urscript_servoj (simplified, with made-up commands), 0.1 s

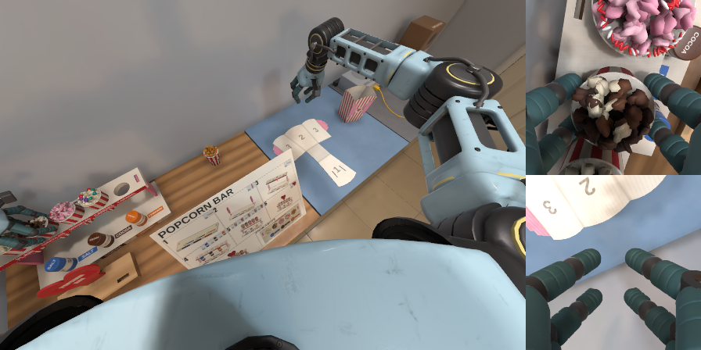R joints 87 39 -91 63 -98 72 122, 648 -289 240, 26 -1 -97, 11 99 2, 17, tips 19 -17 131, 19 17 131, -19 17 131, -19 -17 131. L joints 86 95 -107 78 104 -67 18, 365 595 161, 10 -13 -99, -78 -63 0, 45, tips 19 30 131, 19 -31 131, -19 -32 131, -19 32 131. Torso joints 801. Base. Head -13 62. Camera 117 -13 682, 46 -11 -88, -22 -97 0
right: servoj([1.5128, 0.6827, -1.5886, 1.1054, -1.7075, 1.2651, 2.1293])
right: rq_move(215)
right: set_thumb([0.019, -0.017, 0.131])
right: set_index([0.019, 0.017, 0.131])
right: set_middle([-0.019, 0.017, 0.131])
right: set_ring([-0.019, -0.017, 0.131])
left: servoj([1.5037, 1.6531, -1.8597, 1.3670, 1.8198, -1.1672, 0.3196])
left: rq_move(152)
left: set_thumb([0.019, 0.030, 0.131])
left: set_index([0.019, -0.031, 0.131])
left: set_middle([-0.019, -0.032, 0.131])
left: set_ring([-0.019, 0.032, 0.131])
set_torso([0.801])
set_base([0.000, 0.000, 0.0000])
set_head([-0.2242, 1.0748])

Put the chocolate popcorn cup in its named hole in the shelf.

right: servoj([1.5129, 0.6840, -1.5886, 1.1072, -1.7076, 1.2651, 2.1299])
right: rq_move(214)
right: set_thumb([0.019, -0.017, 0.132])
left: servoj([1.5253, 1.6765, -1.8197, 1.3928, 1.7934, -1.2232, 0.3382])
left: rq_move(111)
left: set_thumb([0.019, 0.040, 0.131])
left: set_index([0.019, -0.041, 0.131])
left: set_middle([-0.019, -0.041, 0.131])
left: set_ring([-0.019, 0.042, 0.131])
set_base([0.000, 0.000, -0.0002])
